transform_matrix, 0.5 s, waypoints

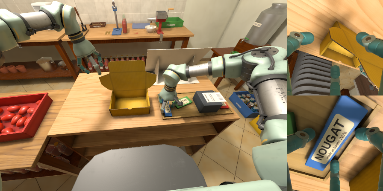R 500 -181 878, 0 1 -100, 7 100 1, 71, tips 0 -44 146, 38 21 146, -38 21 146. L 625 200 1085, 0 -17 -98, 90 -44 7, 75, tips 0 45 146, 39 -23 146, -39 -23 146. Base. Camera 105 -7 1414, 68 -7 -73, -9 -100 0
right matrix: -0.998 0.067 -0.005 0.500 0.067 0.998 0.007 -0.181 0.005 0.007 -1.000 0.878; gripper: 0.071; thumb: 0.000 -0.044 0.146; index: 0.038 0.021 0.146; middle: -0.038 0.021 0.146
left matrix: 0.444 0.896 -0.004 0.625 0.882 -0.438 -0.175 0.200 -0.158 0.074 -0.985 1.085; gripper: 0.075; thumb: 0.000 0.045 0.146; index: 0.039 -0.023 0.146; middle: -0.039 -0.023 0.146
base: 0.000 0.000 0.000

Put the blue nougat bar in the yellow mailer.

right matrix: -0.998 0.068 -0.002 0.500 0.068 0.998 0.002 -0.182 0.002 0.002 -1.000 0.874; gripper: 0.046; thumb: 0.000 -0.033 0.146; index: 0.027 0.016 0.147; middle: -0.024 0.014 0.146
left matrix: 0.433 0.902 -0.003 0.626 0.888 -0.427 -0.173 0.200 -0.157 0.072 -0.985 1.084
